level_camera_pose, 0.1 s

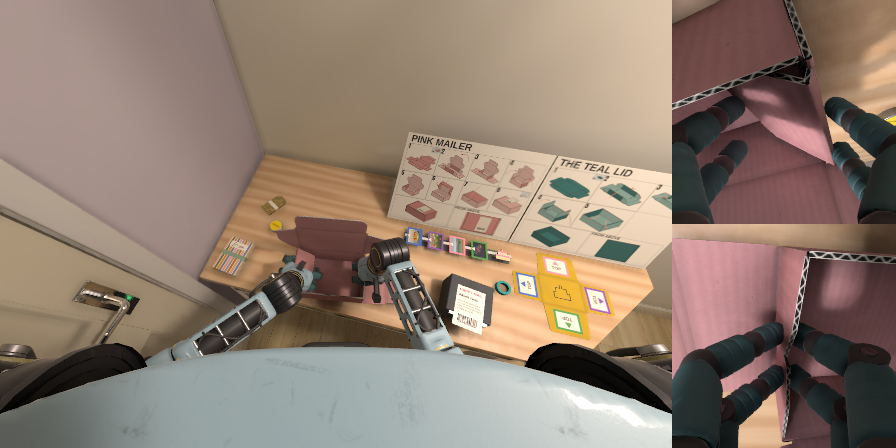R 87 726 236, -15 99 8, -99 -15 1, 0, tips 19 -6 128, 19 8 129, -19 7 131, -19 -6 130. L -97 713 253, 8 85 53, -90 -17 41, 54, tips 19 36 131, 19 -35 131, -19 -36 131, -19 44 130. Base. Head 0 60. Camera 775, 0 86 50, 100 0 0
R522682309485599508401485501000t500500500i500500500m500500500r500500500 L476678313508585553410483541054t500500500i500500500m500500500r500500500 B500500500 E500500

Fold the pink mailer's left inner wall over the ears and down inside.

R522683308485599506401485501000t500511494i500485493m500464472r500535473 L476679314505586552408483536056i500498500r500480500
